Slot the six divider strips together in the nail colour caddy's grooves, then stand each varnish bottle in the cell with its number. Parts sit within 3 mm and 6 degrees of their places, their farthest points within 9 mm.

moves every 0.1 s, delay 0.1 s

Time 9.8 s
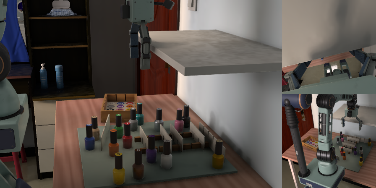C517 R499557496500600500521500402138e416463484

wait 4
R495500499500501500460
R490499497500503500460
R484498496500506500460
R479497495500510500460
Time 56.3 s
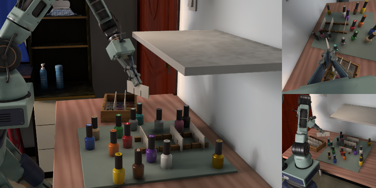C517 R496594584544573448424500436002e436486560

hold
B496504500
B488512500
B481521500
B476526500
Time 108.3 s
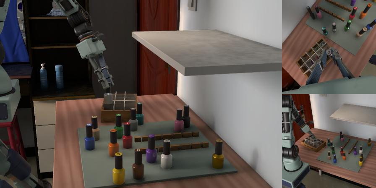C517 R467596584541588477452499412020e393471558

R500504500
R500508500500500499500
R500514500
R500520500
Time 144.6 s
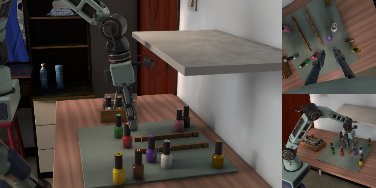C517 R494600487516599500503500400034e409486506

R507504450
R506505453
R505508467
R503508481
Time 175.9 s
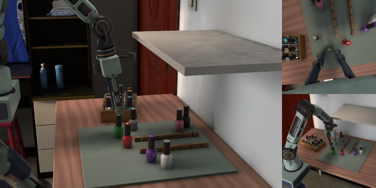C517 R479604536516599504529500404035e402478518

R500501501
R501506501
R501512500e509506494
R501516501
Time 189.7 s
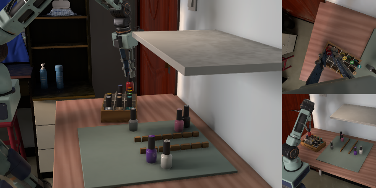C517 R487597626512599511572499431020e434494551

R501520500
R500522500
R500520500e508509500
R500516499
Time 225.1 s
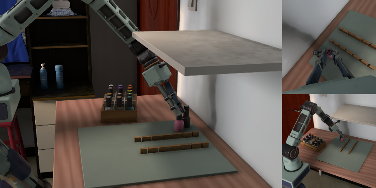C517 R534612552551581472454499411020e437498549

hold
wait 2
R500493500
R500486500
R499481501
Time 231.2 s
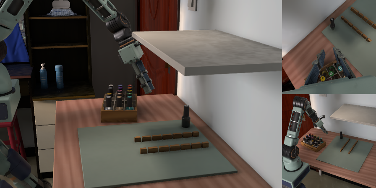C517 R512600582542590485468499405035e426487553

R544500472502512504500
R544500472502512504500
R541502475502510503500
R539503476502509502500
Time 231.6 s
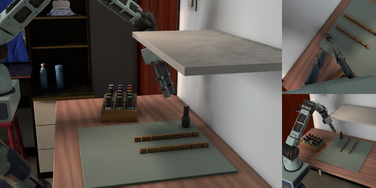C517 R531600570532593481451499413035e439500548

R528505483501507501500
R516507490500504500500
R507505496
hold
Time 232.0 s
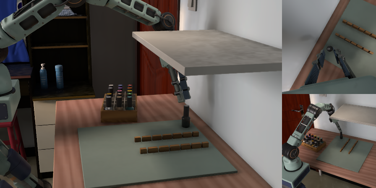C517 R541603563528594480444498417035e445508547

hold
hold
R501506500
R502513499
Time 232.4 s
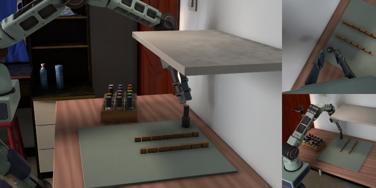C517 R541604563528594480444499417035e445508548

R503517498
R503517498
R502514499
R501508499
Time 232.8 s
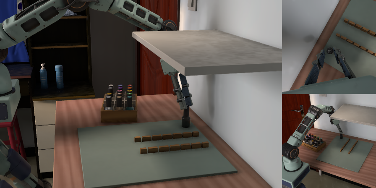C517 R542610563528594480444499417035e447512548

R500503500
R500502500
hold
R500500500500500500480
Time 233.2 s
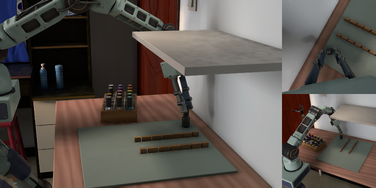C517 R543612562528594480444499417035e447512548

hold
hold
hold
hold
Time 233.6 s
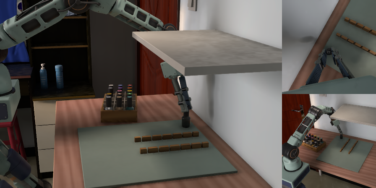C517 R543612562528594480444499417020e447512548

hold
R500500500500500500492
hold
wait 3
R500493500
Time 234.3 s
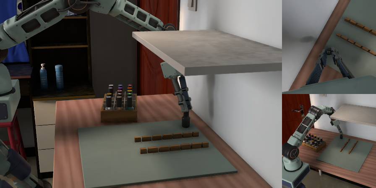C517 R543612562529594480444499417020e447512548

R500486500
R498481501e496493495
R494481503501499501500e494490494
R483479509501496501500e487480496
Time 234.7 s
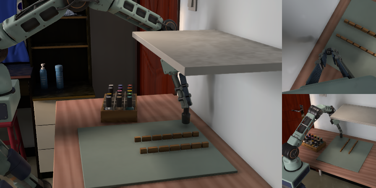C517 R541605563528594480445499417020e445509547

R472478516501494501500
R464477522501492502500
R460478524501491503500
R459480525501490503500
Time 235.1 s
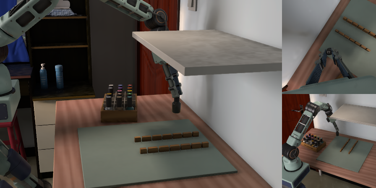C517 R527596572529595485455499411020e435496546

R459481526501490503500
R458483527501490503500
R457485528500490503500
R456487527501490504500e478483499
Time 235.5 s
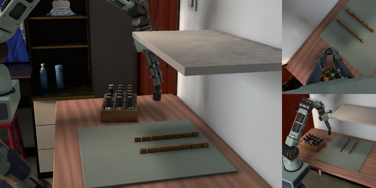C517 R511589581528595490467499406020e423485546

R455489527501490505500e479485498
R454491525501491505500
R454493525501492505500
R453496524501491505500
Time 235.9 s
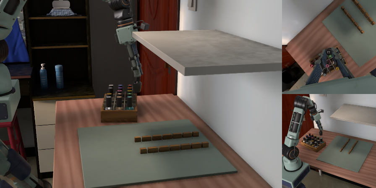C517 R491585593523597494481499402020e413478547

R455500522500491503500
R459505519500492500500
R465510516500492497500
R475517511500493494500
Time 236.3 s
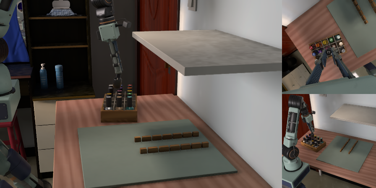C517 R473586602523597497494499400020e403474549

R484522506500494491500
R491521503500496493500
R495516501500498495500
R499508500
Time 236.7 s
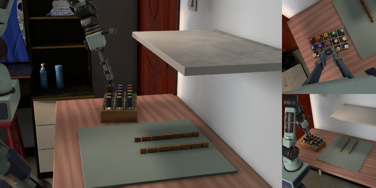C517 R466594604533594499502499400020e400473553

hold
R500500500
hold
hold
R500503499
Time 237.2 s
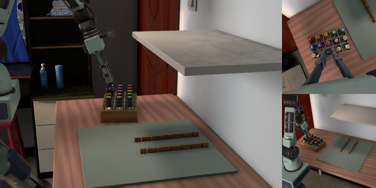C517 R466596604534594499502499400020e401473553

R500508499
R500515500e511505501
R499521500e515507503
R499522500e515507506
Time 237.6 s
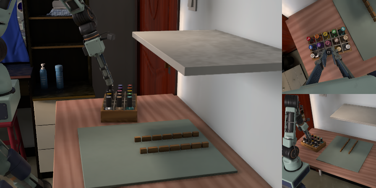C517 R466602604534594499502499400020e405475554

R500520501
R500516500
R500512500
R499507500
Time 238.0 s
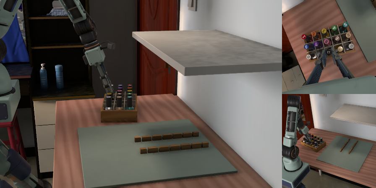C517 R466609604534594499502499400020e410478557

R500504499500500500510
R500502499500500500507
R500501500
hold
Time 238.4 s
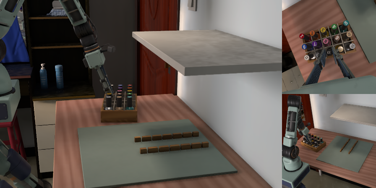C517 R466611604534594499502499400027e411478558

hold
hold
R500493500
R500484500
R500475500500500501500
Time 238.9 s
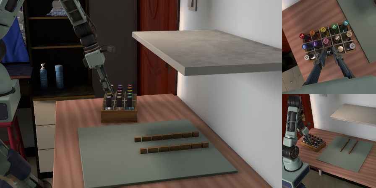C517 R466609604534594500502499400027e409477556

R500471500500500504520
R500470499500500510500
R499471499500500515500
R499474500500500517500
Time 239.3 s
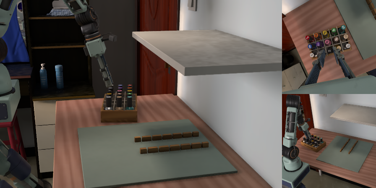C517 R466595604522598499502499400047e406475550

R499476501499500516500
R500479501499499512500
R500484500500499506500
R500491500
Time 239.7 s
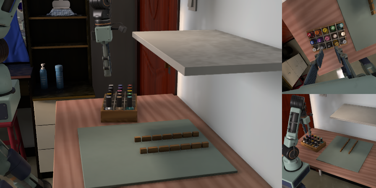C517 R465585604505600499503499400047e410477547

R500497500500501501500
hold
R500501500
hold
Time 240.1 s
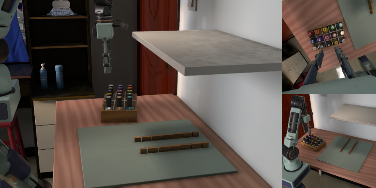C517 R465585604504600499502499400047e410477547

hold
hold
hold
hold
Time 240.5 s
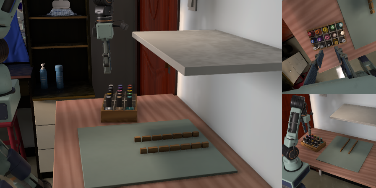C517 R465585604504600499502499400047e410477547

hold
hold
hold
hold
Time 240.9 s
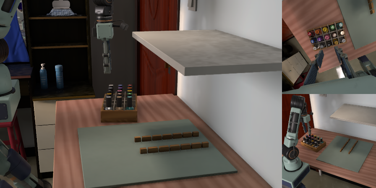C517 R465585604504600499502499400047e410477547

done
